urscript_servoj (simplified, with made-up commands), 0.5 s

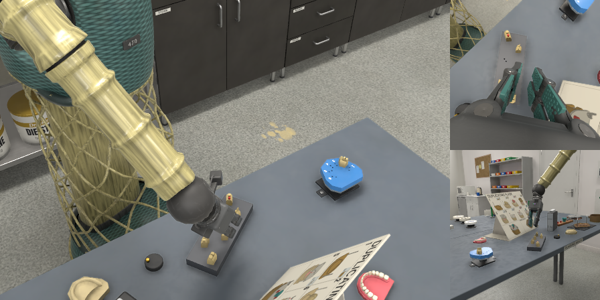R joints 132 22 9 100 12 -43 -117, 740 -212 1067, -8 52 -85, 99 15 0, 23. Torso joints 778. Base. Camera 1196 -724 1951, -48 54 -69, 75 67 0
servoj([2.3121, 0.3924, 0.1529, 1.7445, 0.2106, -0.7513, -2.0456])
rq_move(203)
set_torso([0.778])
set_base([0.000, 0.000, 0.0000])

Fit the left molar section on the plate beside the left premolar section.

servoj([2.2586, 0.4213, 0.1384, 1.6947, 0.1275, -0.8179, -2.1638])
